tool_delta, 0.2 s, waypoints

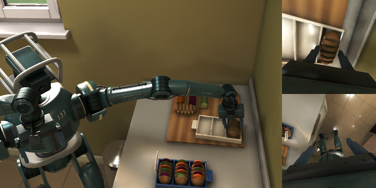R -364 759 701, 0 100 0, -86 0 -50, 110. L 364 1075 1098, 22 98 2, 95 -21 -25, 63. Base. Camera 1136, -4 62 79, 100 7 0

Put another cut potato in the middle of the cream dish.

R500500500 L500500480499500501500 B499500500
